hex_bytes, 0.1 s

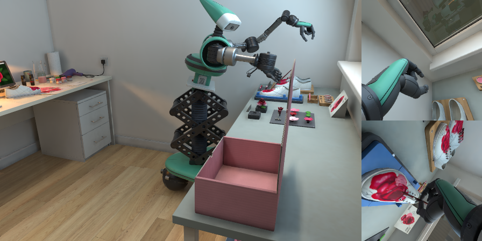R 637 418 1878, 42 45 -79, 73 35 59, 0, tips 17 35 107, 19 53 109, 6 44 66, -10 42 59, -21 40 54. L 859 154 2027, 35 94 -3, -93 35 11, 13, tips 15 -27 124, 15 -67 125, 6 -43 74, -10 -40 66, -21 -39 60. Base. Camera 519, -1 34 94, 100 2 0

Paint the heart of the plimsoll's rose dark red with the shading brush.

8198027EC800800800FFF800800800800800800800800800800800800800800800800800800800800800DB7800800800800800800800800800800800800800800800800800800
